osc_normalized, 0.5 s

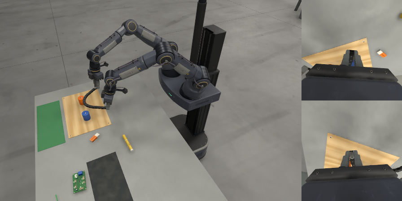R 646 -155 98, 12 6 -99, -43 90 0, 14. L 628 75 98, 21 -10 -97, 42 91 0, 14. Base. Camera 727 967 930, -29 -68 -68, -91 41 -1

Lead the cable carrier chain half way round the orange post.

[0.245, -0.272, -0.026, -0.006, 0.004, -0.304, 0.99, 0.236, -0.629, -0.021, 0.003, -0.008, 0.290, 0.99, 0.000, 0.000, 0.000]
